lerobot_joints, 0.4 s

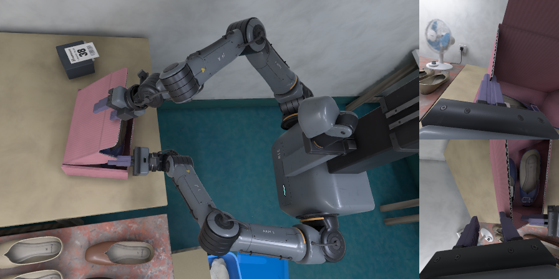R joints 129 20 -113 75 -70 5 59, 692 -158 347, 62 -5 -79, -78 6 -62, 46. L joints 97 -4 -125 81 -30 -83 -22, 678 -64 165, 100 1 9, 0 -100 6, 2. Torso joints 298. Base. Camera 625 241 1173, -27 -35 -90, -96 6 26
{"right_j1.pos": 128.7, "right_j2.pos": 19.7, "right_j3.pos": -113.3, "right_j4.pos": 74.6, "right_j5.pos": -70.2, "right_j6.pos": 4.8, "right_j7.pos": 59.4, "right_grip.pos": 49, "left_j1.pos": 96.7, "left_j2.pos": -3.7, "left_j3.pos": -124.6, "left_j4.pos": 81.2, "left_j5.pos": -29.9, "left_j6.pos": -82.9, "left_j7.pos": -22.1, "left_grip.pos": 2, "t1.pos": 298.1, "forward.pos": 0.0, "left.pos": 0.0, "turn_left.pos": 0.0}

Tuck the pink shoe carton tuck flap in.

{"right_j1.pos": 125.6, "right_j2.pos": 23.6, "right_j3.pos": -112.7, "right_j4.pos": 84.4, "right_j5.pos": -68.6, "right_j6.pos": -1.3, "right_j7.pos": 64.8, "right_grip.pos": 49, "left_j1.pos": 96.4, "left_j2.pos": -3.2, "left_j3.pos": -123.6, "left_j4.pos": 81.5, "left_j5.pos": -30.4, "left_j6.pos": -82.4, "left_j7.pos": -22.6, "left_grip.pos": 0, "t1.pos": 298.2, "forward.pos": 0.0, "left.pos": 0.0, "turn_left.pos": 0.0}
